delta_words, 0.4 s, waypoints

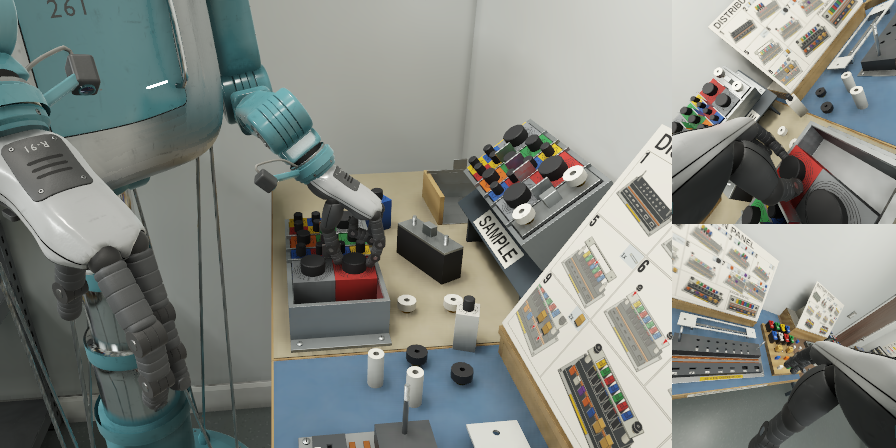R -147 240 302, 0 100 0, 77 0 -64, 96, tips 15 -12 123, 21 106 124, 4 106 125. L 22 432 724, -1 100 1, -99 -1 15, 17, tips 15 -25 124, 16 -70 125, 6 -45 63. Base. Camera 512, 0 46 89, 100 1 0

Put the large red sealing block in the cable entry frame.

L right 0 tipaway 0 open 6t500505500i500497500m500500501 B500500500
